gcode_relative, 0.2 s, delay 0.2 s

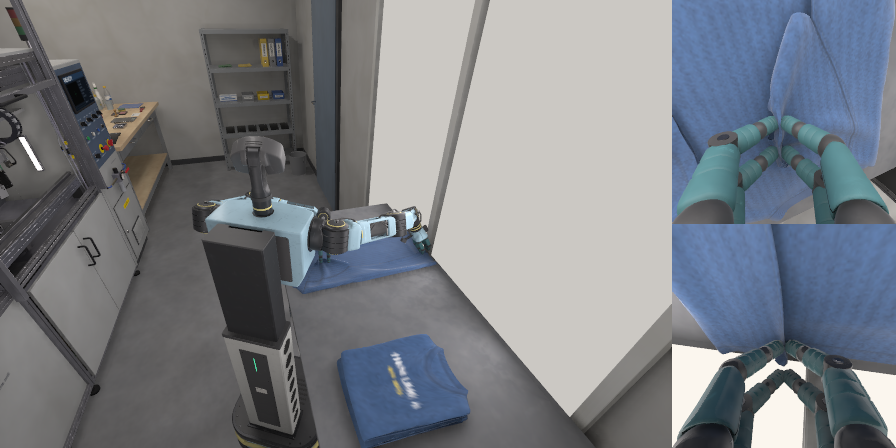R 563 -578 851, 5 -44 -90, 86 48 -19, 0, tips 18 -7 132, 19 9 132, -19 5 132, -19 -5 132. L 362 -116 853, -25 -8 -96, -92 -29 27, 0, tips 19 3 131, 19 -12 131, -19 -13 130, -19 4 132. Base. Camera -713 -431 1810, 81 20 -56, 24 -97 1

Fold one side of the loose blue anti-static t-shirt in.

T1 G91 G1 X0.5 Y0.4 Z-0.4
